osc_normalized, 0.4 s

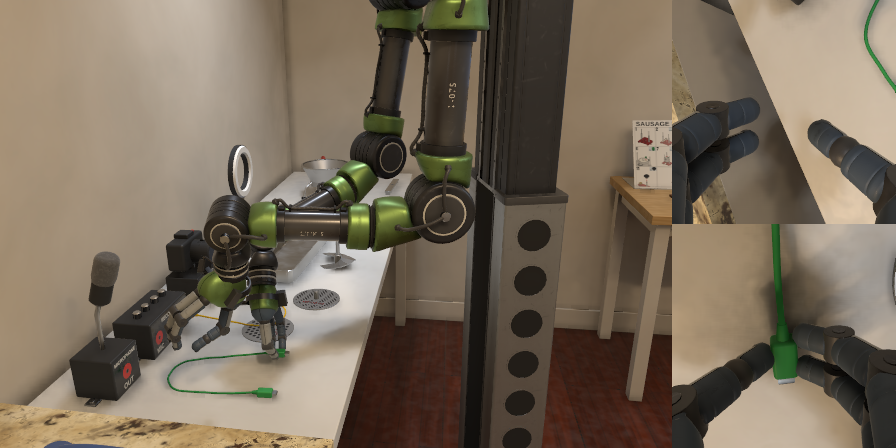R 386 51 30, -13 -3 -99, -12 -99 4, 11, tips 0 -14 144, 12 14 146, -12 14 146. L 522 212 150, 61 14 -78, -61 -55 -57, 31, tips 0 24 145, 12 -24 147, -12 -23 146. Base. Camera 284 1101 653, -3 -95 -32, -100 4 -3

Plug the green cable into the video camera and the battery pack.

[0.062, -0.185, 0.104, -0.126, 0.000, 0.254, 1.00, 0.000, -0.013, 0.011, 0.000, 0.006, 0.006, 0.000, 0.006, 0.006, -0.272, -0.071, -0.066, -0.293, 0.293, 0.502, 0.52, 0.000, 0.000, 0.000, 0.000, 0.000, 0.000, 0.000, 0.000, 0.000, 0.000, 0.000, 0.000]
